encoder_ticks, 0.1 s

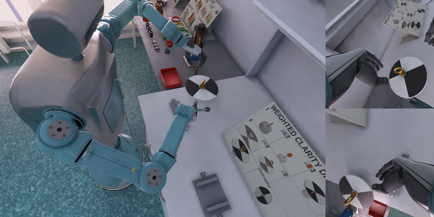R joints 68 17 -76 92 57 -57 173, 524 95 95, 29 92 -27, 10 -31 -95, 22, tips 15 28 125, 21 65 125, 4 65 125. L joints 108 77 -103 127 45 -49 50, 511 298 208, 33 5 -94, -91 29 -31, 34, tips 15 -22 124, 21 -71 125, 4 -71 125. Torso joints 326. Base. Camera 346 -426 825, 1 56 -83, 100 7 5
2824,2240,1181,3091,2697,1399,4015,22,15,28,125,21,65,125,4,65,125,3274,2923,871,3496,2563,1492,2614,34,15,-22,124,21,-71,125,4,-71,125,326,0,0,2048

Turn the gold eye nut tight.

2821,2264,1195,3142,2667,1366,4015,23,15,28,124,21,65,125,3,65,125,3276,2921,871,3493,2568,1491,2610,34,14,-22,124,21,-70,125,4,-71,125,326,0,0,2048
